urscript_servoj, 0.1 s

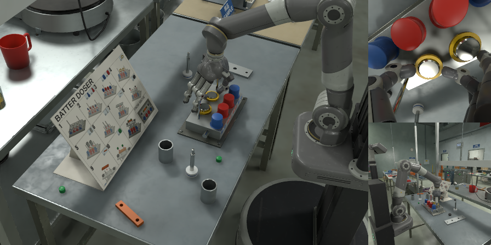R joints 12 7 2 116 -18 68 -73, 490 -69 886, 0 1 -100, 71 70 1, 46, tips 0 -37 160, 30 97 175, 0 32 160, -30 94 176. Torso joints 574. Base. Camera 352 1274 2017, 13 -71 -69, -98 -20 3
servoj([0.2029, 0.1145, 0.0395, 2.0218, -0.3168, 1.1849, -1.2707])
rq_move(178)
set_thumb([0.000, -0.037, 0.160])
set_index([0.030, 0.097, 0.175])
set_middle([0.000, 0.032, 0.160])
set_ring([-0.030, 0.094, 0.176])
set_torso([0.574])
set_base([0.000, 0.000, 0.0000])

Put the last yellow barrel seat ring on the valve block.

servoj([0.1968, 0.1159, 0.0411, 2.0155, -0.3353, 1.1971, -1.2591])
rq_move(171)
set_thumb([0.000, -0.040, 0.164])
set_index([0.030, 0.097, 0.176])
set_middle([0.000, 0.035, 0.161])
set_ring([-0.030, 0.096, 0.176])
